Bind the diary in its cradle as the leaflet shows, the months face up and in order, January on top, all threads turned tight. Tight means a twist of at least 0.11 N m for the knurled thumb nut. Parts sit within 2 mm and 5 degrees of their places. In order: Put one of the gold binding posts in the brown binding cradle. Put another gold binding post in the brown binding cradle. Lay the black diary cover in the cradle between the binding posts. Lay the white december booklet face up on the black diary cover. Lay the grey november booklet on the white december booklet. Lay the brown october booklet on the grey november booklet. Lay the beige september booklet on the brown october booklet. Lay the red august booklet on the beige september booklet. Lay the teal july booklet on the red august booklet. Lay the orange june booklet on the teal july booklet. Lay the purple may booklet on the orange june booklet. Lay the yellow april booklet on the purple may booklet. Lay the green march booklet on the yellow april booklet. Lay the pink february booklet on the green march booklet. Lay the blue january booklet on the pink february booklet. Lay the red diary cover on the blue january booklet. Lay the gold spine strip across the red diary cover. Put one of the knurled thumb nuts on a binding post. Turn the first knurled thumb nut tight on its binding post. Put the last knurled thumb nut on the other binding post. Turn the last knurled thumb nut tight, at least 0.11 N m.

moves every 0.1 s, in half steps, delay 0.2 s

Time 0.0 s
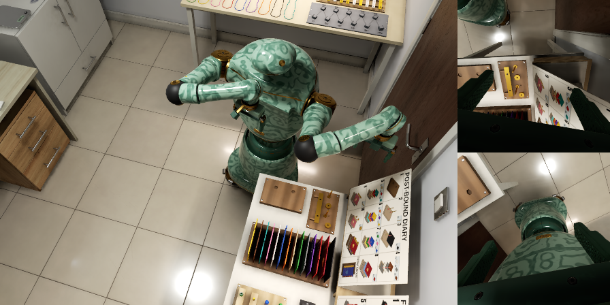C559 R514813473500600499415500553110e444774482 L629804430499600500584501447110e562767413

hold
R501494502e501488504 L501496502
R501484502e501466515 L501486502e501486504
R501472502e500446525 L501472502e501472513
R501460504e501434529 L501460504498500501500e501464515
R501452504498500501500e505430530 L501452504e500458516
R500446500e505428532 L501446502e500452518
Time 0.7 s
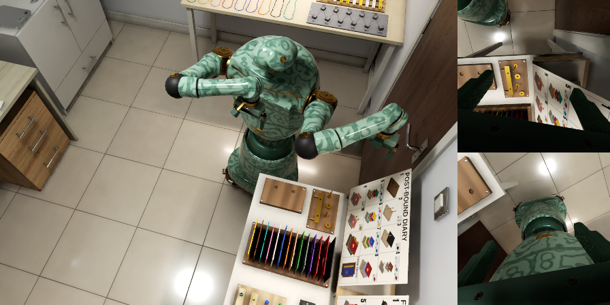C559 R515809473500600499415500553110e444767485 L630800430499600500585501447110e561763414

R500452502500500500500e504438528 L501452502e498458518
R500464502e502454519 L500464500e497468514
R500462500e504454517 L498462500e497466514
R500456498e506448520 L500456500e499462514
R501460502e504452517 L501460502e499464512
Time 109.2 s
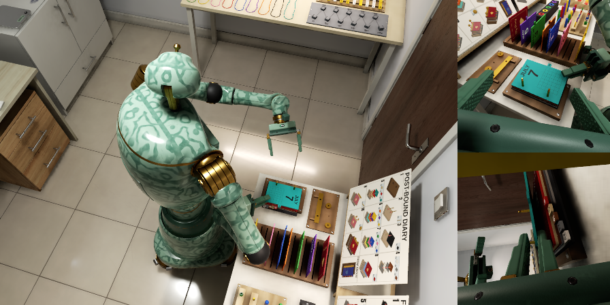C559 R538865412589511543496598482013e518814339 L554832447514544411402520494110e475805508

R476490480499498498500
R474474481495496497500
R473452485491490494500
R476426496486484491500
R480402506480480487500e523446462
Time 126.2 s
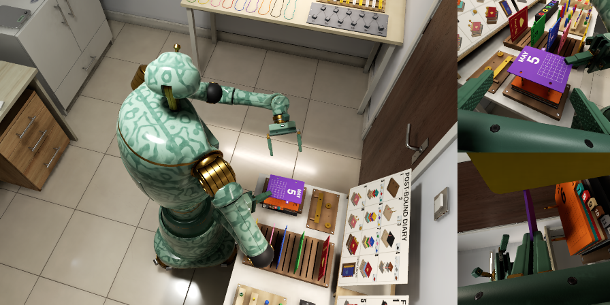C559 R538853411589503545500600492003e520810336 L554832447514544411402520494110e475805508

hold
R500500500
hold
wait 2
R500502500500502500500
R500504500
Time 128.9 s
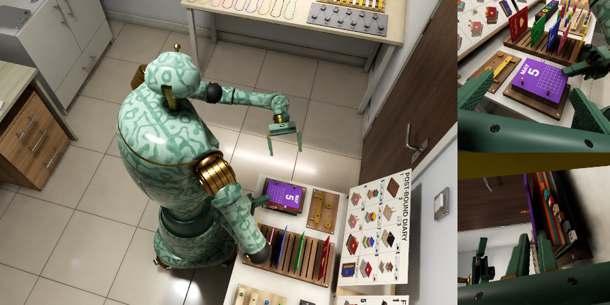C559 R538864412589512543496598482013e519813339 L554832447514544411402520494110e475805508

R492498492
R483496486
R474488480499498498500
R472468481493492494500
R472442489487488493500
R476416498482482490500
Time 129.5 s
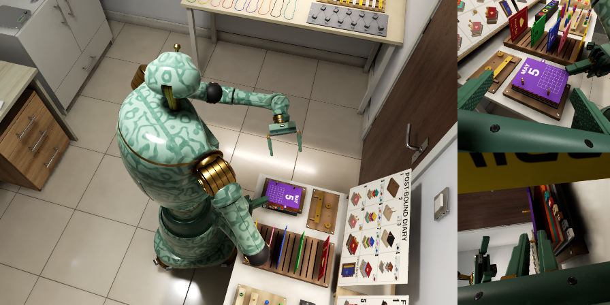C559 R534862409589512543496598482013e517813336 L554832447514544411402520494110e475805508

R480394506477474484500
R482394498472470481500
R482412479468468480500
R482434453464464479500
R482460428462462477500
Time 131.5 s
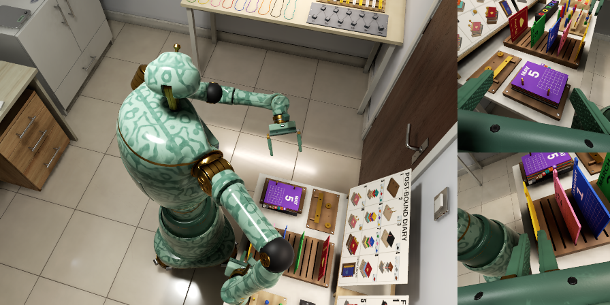C559 R511846344521565573595502470013e527746317 L554832447514544411402520494110e475805508

R509534533498500500500
R507528530
R506518520
R504510511
hold
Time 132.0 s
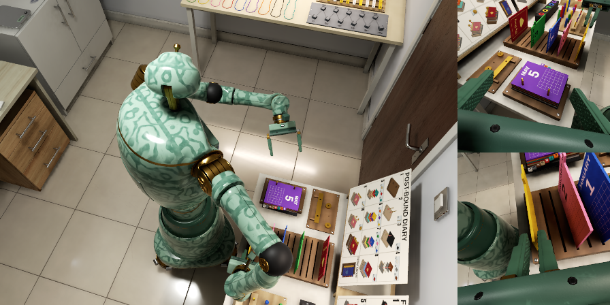C559 R513856351521566572596499473013e527752316 L554832447514544411402520494110e475805508

hold
hold
R498500500500500500487
hold
hold
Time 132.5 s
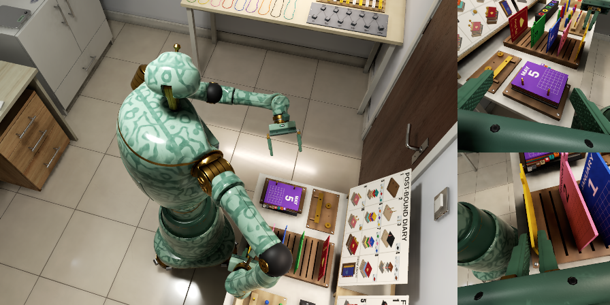C559 R514857351521567572596499473010e527752316 L554832447514544411402520494110e475805508

hold
R500490500
R500476500
R500452500
R500426502500500500500
R500402502
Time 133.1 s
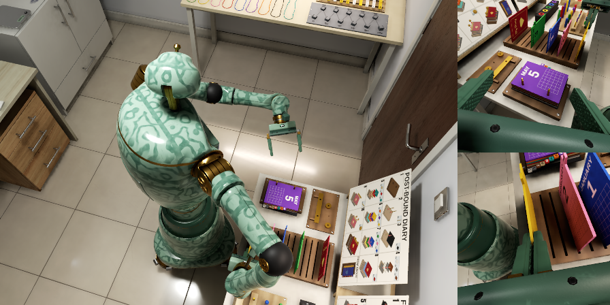C559 R514854351521567572596499473003e527750316 L554832447514544411402520494110e475805508

R500386500
R501388504506502501500
R504402511509506504500
R508426520517512508500
R513454532528520513500
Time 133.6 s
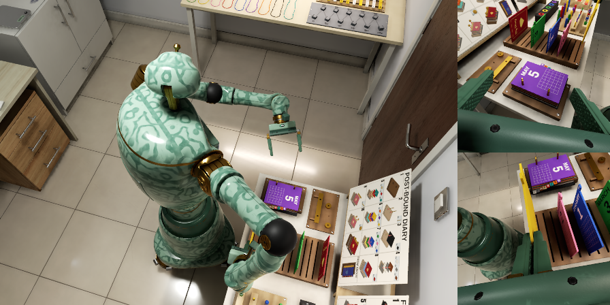C559 R514829352521567571596500472003e527725324 L554832447514544411402520495110e475805508

R518478539535528516500
R521496544539534519500
R521504550540534522500
R522506554540534522500
R525508559540536522500
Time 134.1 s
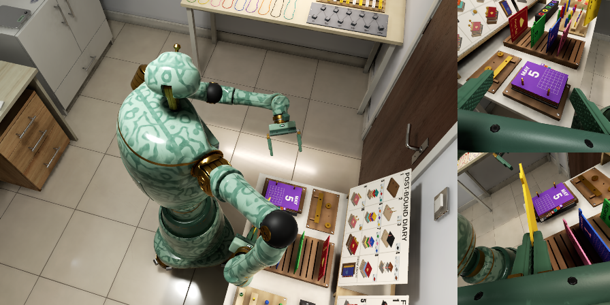C559 R518818360529551581587521455003e527722326 L554832447514544411402520494110e475805508

R524512563540536522500
R525514569540534522500
R523514575540534522500
R525518578540536524500
R525520576540536524500
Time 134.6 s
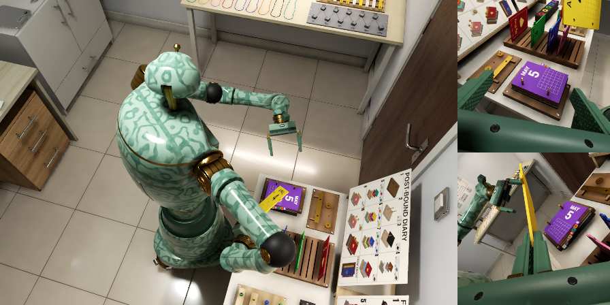C559 R525821379550525583559560446003e527746317 L554832447514544411402520494110e475805508

R524522573540534522500
R524526573540534522500
R525534569538534521500
R523540567538534521500
R520550556536532521500
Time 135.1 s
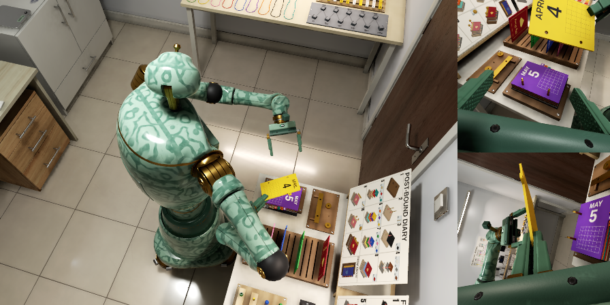C559 R532827398570509571530586459003e526773317 L554832447514544411402520494110e475805508

R515562541532528520500
R511574525527524517500e482584551
R506580510520518513500
R501572502514514509500
R500558498509508506500
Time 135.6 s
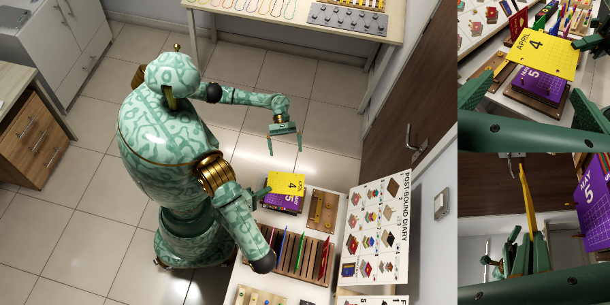C559 R537842411586503550505599485003e521803330 L554832447514544411402520494110e475805508

R499540498503504505500
R498522500501502502500
R500510500
R500504500
hold
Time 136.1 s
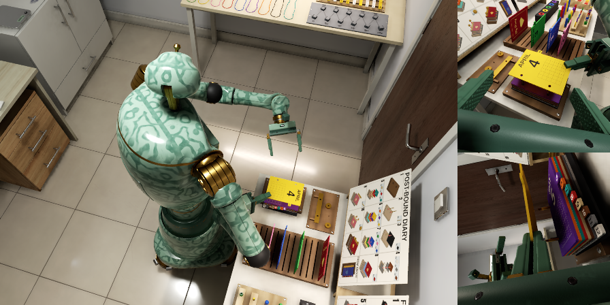C559 R538856411590504544499600493003e517812336 L554832447514544411402520494110e475805508

hold
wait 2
R498500500
R498504500
R498506500
R498508500
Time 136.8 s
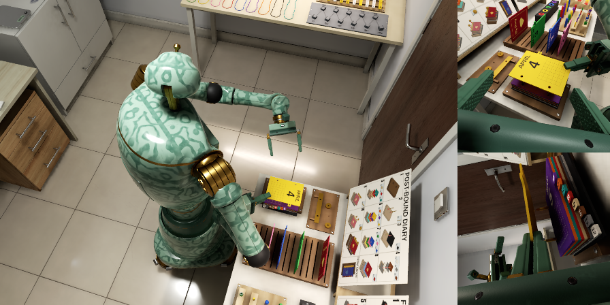C559 R538857411590504544499600493003e517812336 L554832447514544411402520494110e475805508

R498508500
R498508500
R498510500
R500510500
R500508500
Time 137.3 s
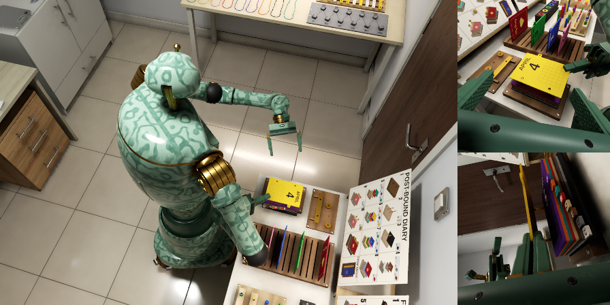C559 R537859411590504544499600493003e517813337 L554832447514544411402520494110e475805508

R500508500496500501500
R500510500491500502500
R500508502487500503500
R500504502487500503500
R500502500489500502500
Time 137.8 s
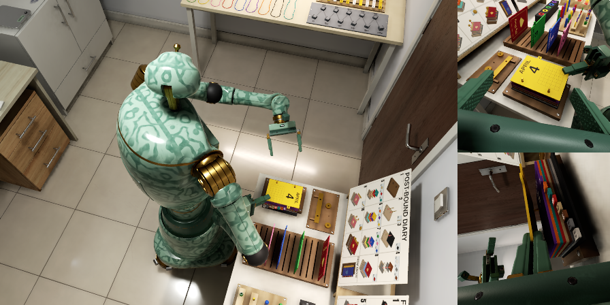C559 R538862411590507544498599489003e516814338 L554832447514544411402520494110e475805508

hold
hold
hold
R498498500500500500510
hold
hold
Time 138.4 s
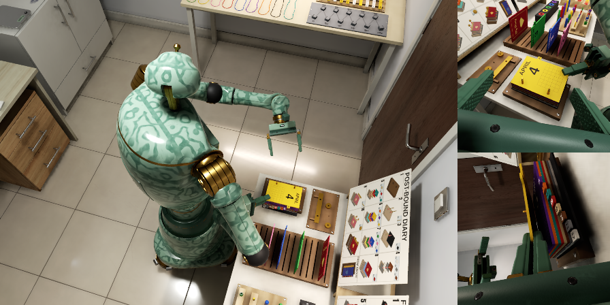C559 R538863412590511543496598482003e517813337 L554832447514544411402520494110e475805508

R500500500
hold
R495500495
R491498486
R485490476498498500500
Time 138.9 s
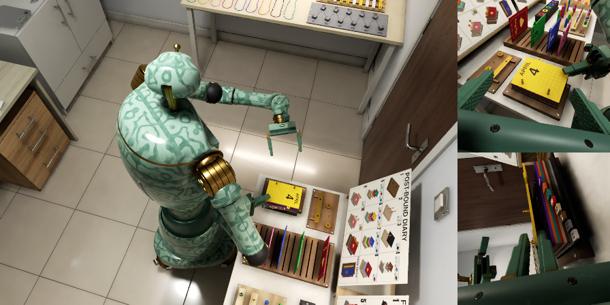C559 R537863411590511543496598482013e516813337 L554832447514544411402520494110e475805508

R480480473496496499500
R478456480491492494500
R479428491484484490500
R484404500477478486500e528436459
R489392502473472483500
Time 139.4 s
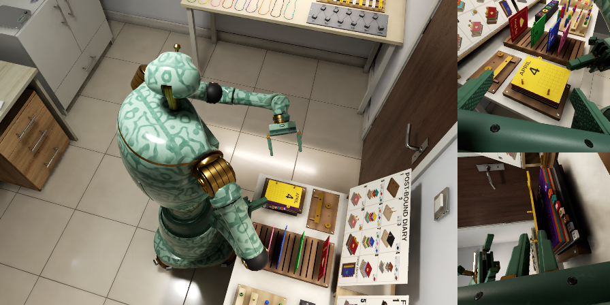C559 R533858406588511546499598479013e516809332 L554832447514544411402520494110e475805508

R502404484470468481500
R512424458466466478500
R526450426464462477500
R535470403462460477500
R540482392460462476500
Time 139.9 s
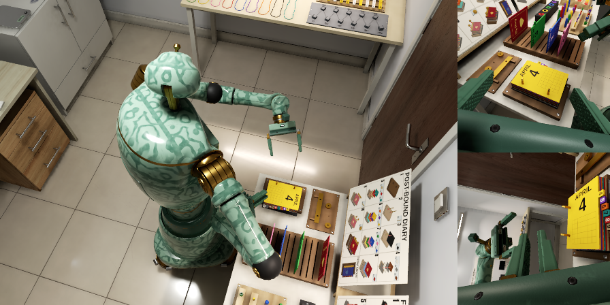C559 R532832400574515566524585453013e526773317 L554832447514544411402520494110e475805508

R541486388460462476500
R541490388462462479500
R540498390460462478500
R535512393460462478500
R532526399460460476500
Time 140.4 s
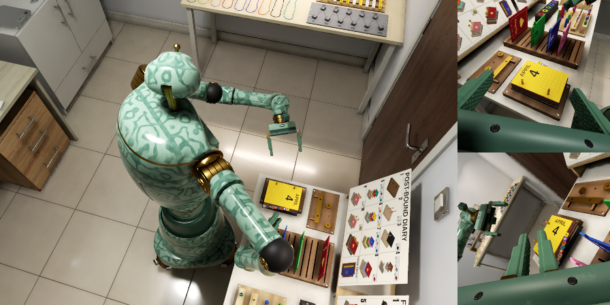C559 R543828370551530581559556442013e527739318 L554832447514544411402520494110e475805508

R531538403460462476500
R530546406460462478500
R528548408460462478500
R526548416464466479500
R525548436469472483500
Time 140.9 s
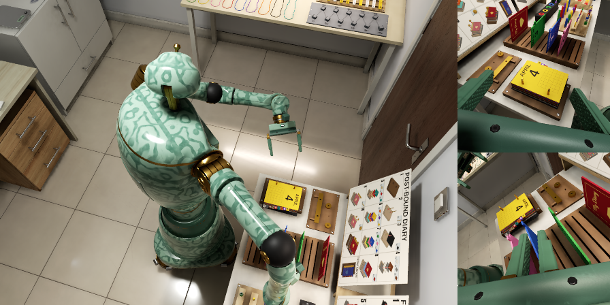C559 R552837343529553580587520456013e528740319 L554832447514544411402520494110e475805508

R521548462475478486500
R515544495486486491500
R513542522493494496500
R511538533
R508532535
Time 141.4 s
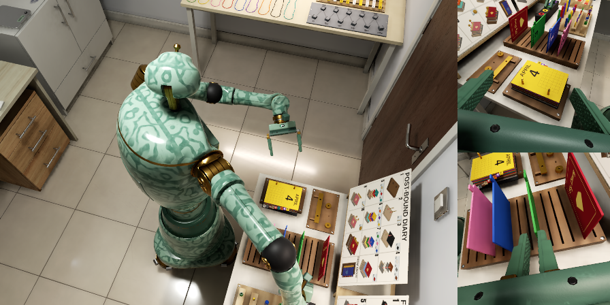C559 R558848331520566572596500473013e528747318 L554832447514544411402520494110e475805508

R506522526
R504514517
R500506508
hold
hold
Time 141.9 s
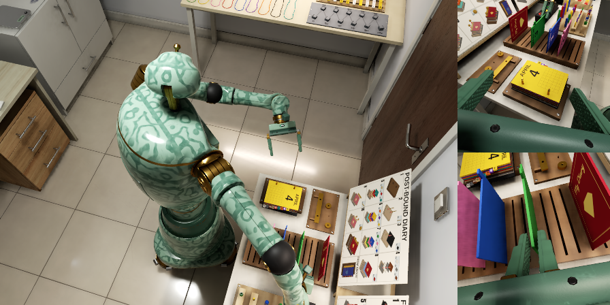C559 R560856338520567571596500473013e529752317 L554832447514544411402520494110e475805508

hold
R500500500500500500487
hold
hold
hold
R498490500
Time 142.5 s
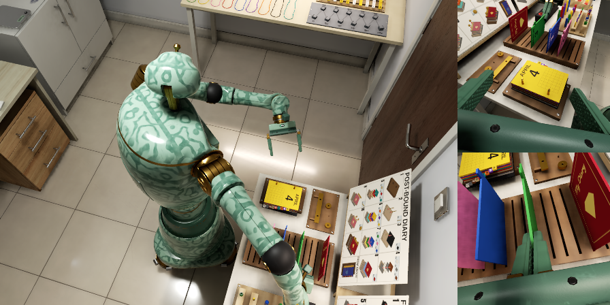C559 R560856338520567571596500473003e529752317 L554832447514544411402520494110e475805508

R498476500
R500452502
R500424502
R500400500
R500386500
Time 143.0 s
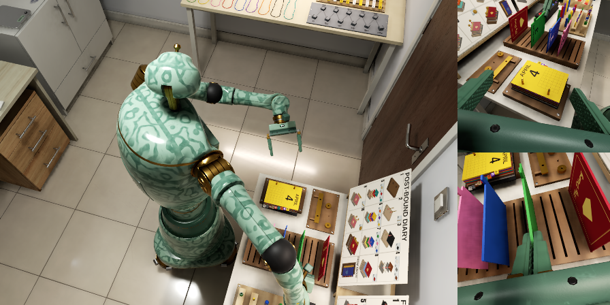C559 R560849339520567571596500473003e529742319 L554832447514544411402520494110e475805508

R499386506506502501500
R495400513509506504500
R490426526517512508500
R487454540528520513500
R482478551535528516500
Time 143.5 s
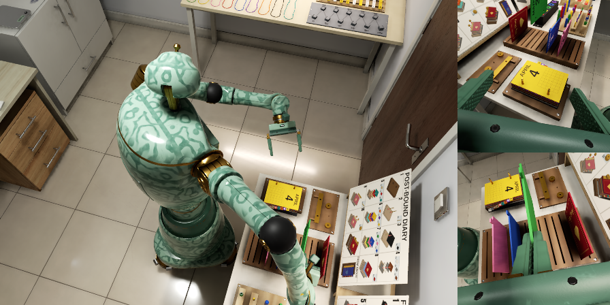C559 R560823340521566572596501470003e525723325 L554832447514544411402520495110e475804508

R479496557538532521500
R475504562540534522500
R476506566540534522500
R479508573542536522500
R478512577542534522500
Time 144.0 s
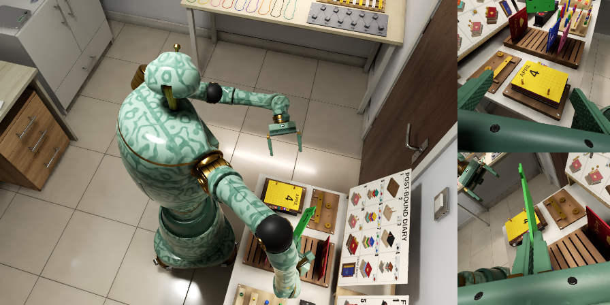C559 R554818353532546583583529452003e524723323 L554832447514544411402520495110e475805508

R478514583540534522500
R479516588540534522500
R479518590540534524500
R479520590540534524500
R479524588540534522500
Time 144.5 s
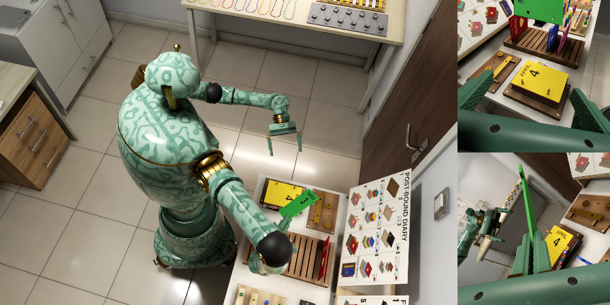C559 R549821375553522582556564447003e525738317 L554832447514544411402520494110e475804508

R480528586540534522500
R479532581538534521500
R478538577538534521500
R478550567536532521500
R477564552532528520500
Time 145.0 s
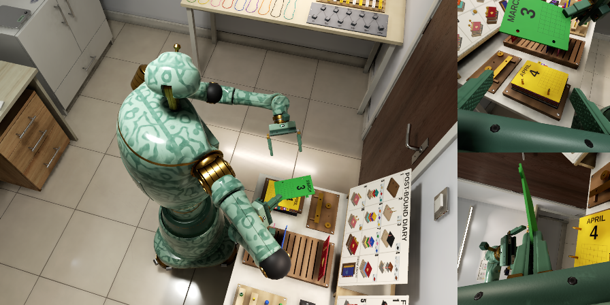C559 R544829399574507566524590464003e528773318 L554832447514544411402520494110e475805508

R478574534527524517500
R479578518522518513500
R484572507516512510500e477558538
R489558502509508506500
R496538501503504503500
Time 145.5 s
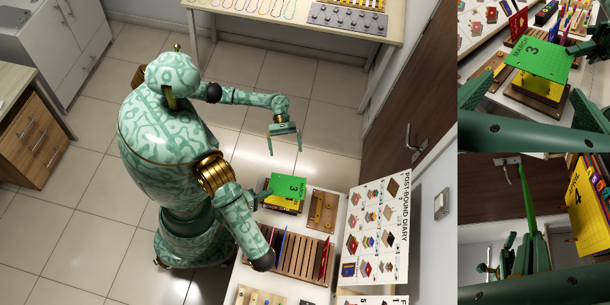C559 R538849411588504547501599490003e519809333 L554832447514544411402520494110e475805508

R498522500
R498510500
R500504500
hold
hold
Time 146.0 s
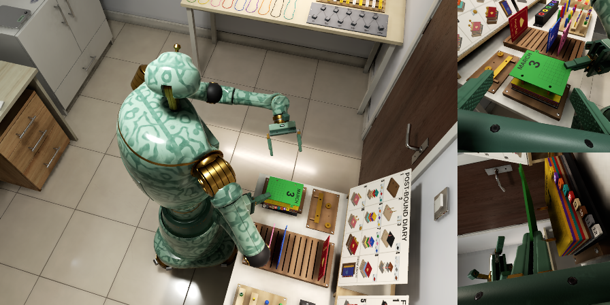C559 R537856411590504544499600493003e518812336 L554832447514544411402520494110e475805508

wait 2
R500502500
R500506500
R498508500
R498510500
R498510500
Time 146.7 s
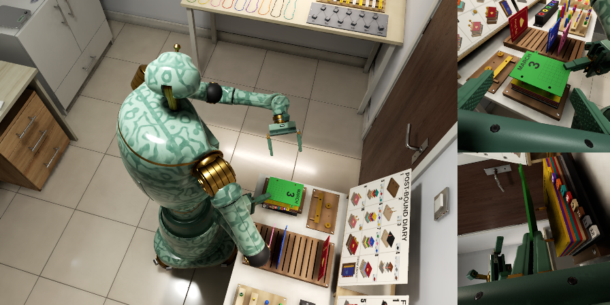C559 R538857411590504544499600493003e517812336 L554832447514544411402520494110e475805508

R500510500
R500510500
R500510500498500500500
R500508500493500503500
R500504502489500504500
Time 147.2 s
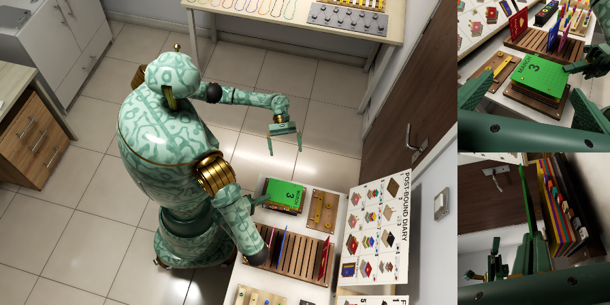C559 R538860411590504544499600493003e517814337 L554832447514544411402520494110e475805508

R500502502485500505500
R500500502487498503500
hold
hold
R498500500
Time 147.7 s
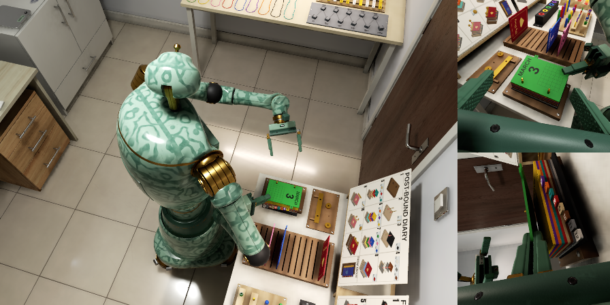C559 R538862412589511544496598483003e518813337 L554832447514544411402520494110e475805508

hold
R498498500500500500510
hold
hold
R500500500
hold
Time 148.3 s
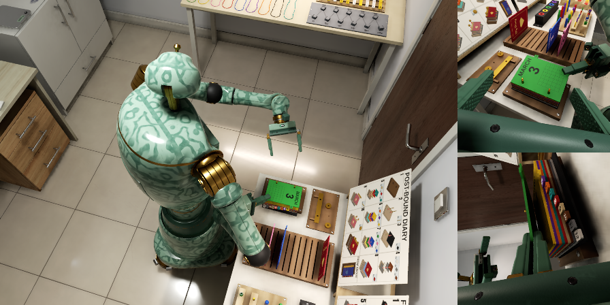C559 R538862412589511544496598482003e518813337 L554832447514544411402520494110e475805508

hold
R497498497
R494498490
R488496481
R482488473499498498500
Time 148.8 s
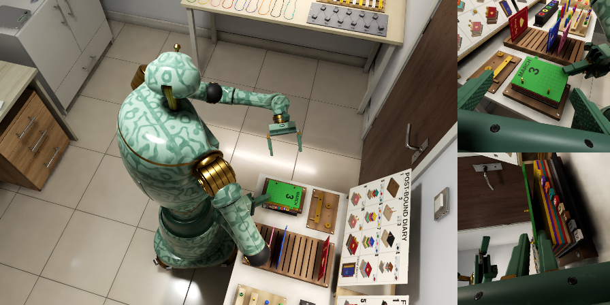C559 R538862411589511544496598482013e518813337 L554832447514544411402520494110e475805508

R479470475493494494500
R479442485485488492500
R479418495480480489500
R483398502475474484500e530430462
R487398493470470481500
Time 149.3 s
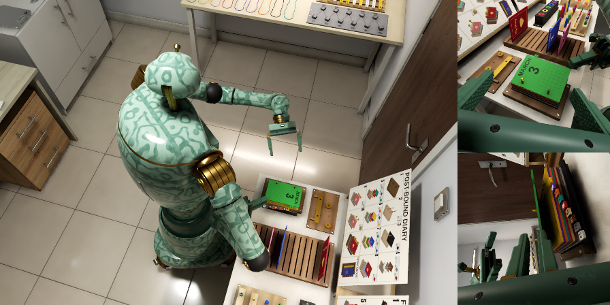C559 R532853406586512549501597475013e518804328 L554832447514544411402520494110e475805508

R492416473466468480500
R494440447464464477500
R498462421464462477500
R502478406462460477500
R501484400460460476500
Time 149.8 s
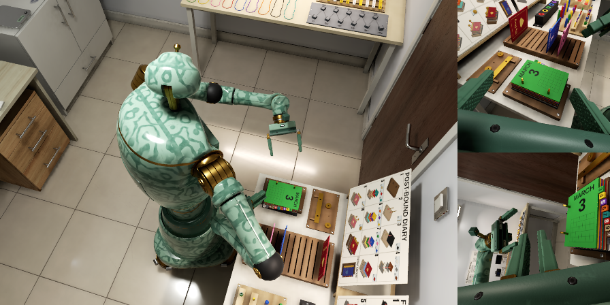C559 R529831398571516568528582451013e526771317 L554832447514544411402520494110e475805508

R499490397460460476500
R500494402462462479500
R500506403462462479500
R497520407460462476500
R496534411460462476500
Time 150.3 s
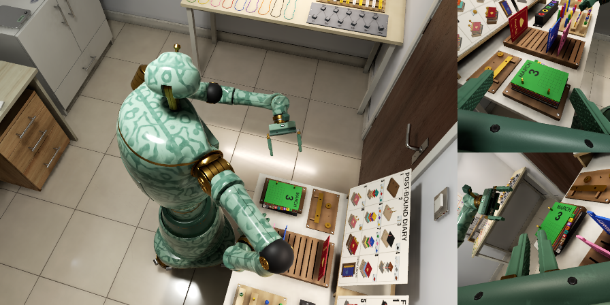C559 R529828371548533582563552442013e527741318 L554832447514544411402520494110e475805508

R495542415460462478500
R495548417460462478500
R494550419462464479500
R496548431465468482500
R500546455473474485500
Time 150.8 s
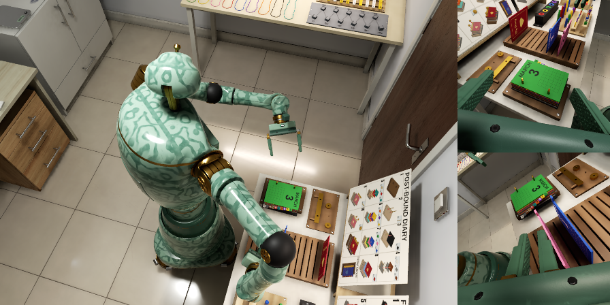C559 R528837349529553580587519455013e527739319 L554832447514544411402520494110e475805508

R504544482480482489500
R507542512489492493500
R510538529
R509534533498500500500
R508528529
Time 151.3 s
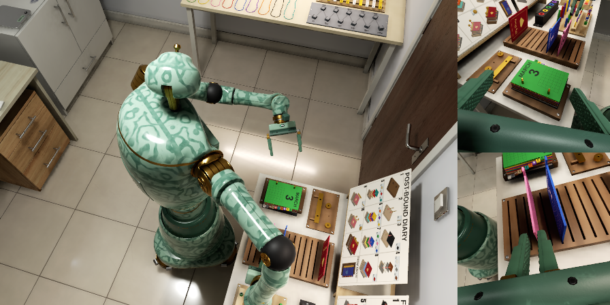C559 R529850340521566572596500473013e528744318 L554832447514544411402520494110e475805508

R505518522
R501510513
hold
R500500500
hold
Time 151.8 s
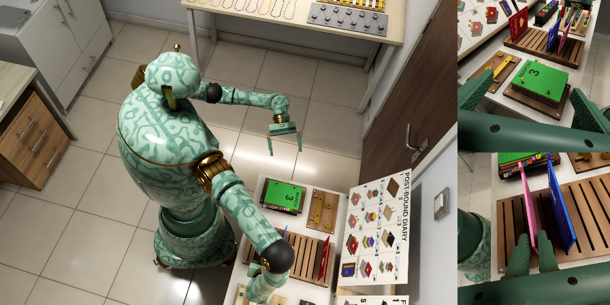C559 R531857347521567571596499473013e528749317 L554832447514544411402520494110e475805508

hold
R500498500500500500487
hold
hold
hold
R498492501
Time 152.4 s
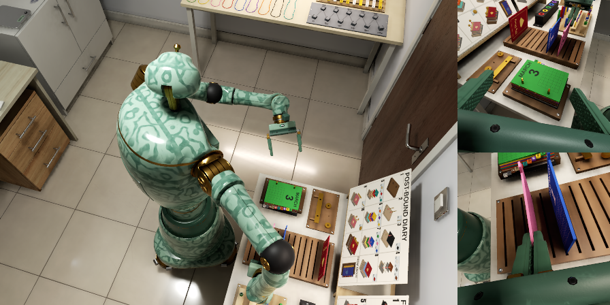C559 R531856346521567571596499473003e528748317 L554832447514544411402520494110e475805508

R498476501
R500452500
R500426500
R500402500
R500386502
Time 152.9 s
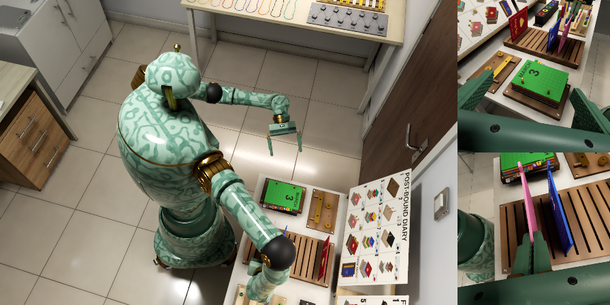C559 R531847346521567571596499472003e528739319 L554832447514544411402520494110e475805508

R501386506504502501500
R501402513509506504500
R501426521519512508500
R502454533528520513500
R505480542533526516500
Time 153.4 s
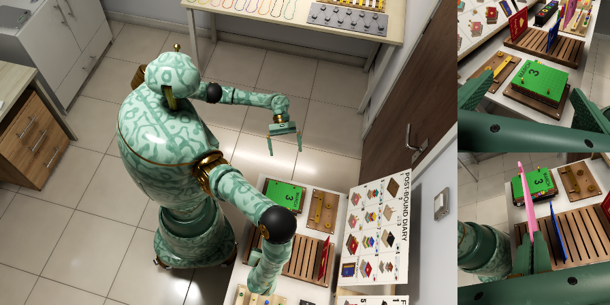C559 R531822348522565572595503469003e526718328 L554832447514544411402520494110e475805508

R505494550539532519500
R506502555540534522500
R505508559542536522500
R506510563540536522500
R506512569540534522500
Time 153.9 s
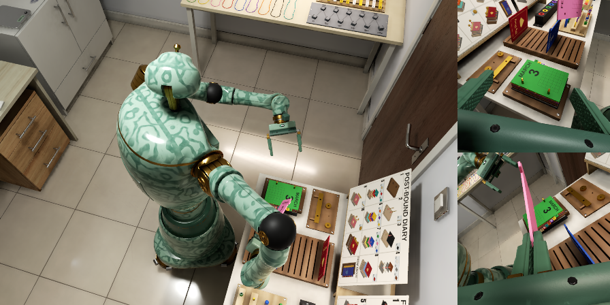C559 R533818363536541584578536449003e526725324 L554832447514544411402520494110e475805508

R507512576540534522500
R508516580540534522500
R508518580540534522500
R506520579540534524500
R506522578538534523500
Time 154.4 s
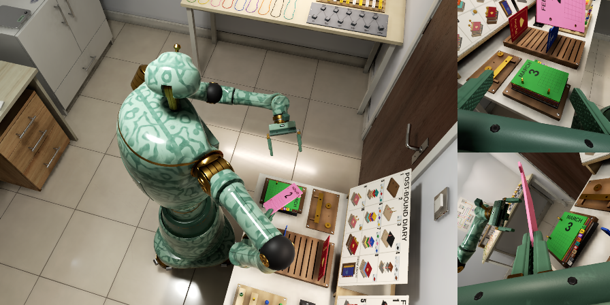C559 R535822381555520581553567448003e527742318 L554832447514544411402520494110e475805508

R506526578538534521500
R507534576540534522500
R508540572540534522500
R505550559536532521500
R500562545532528520500
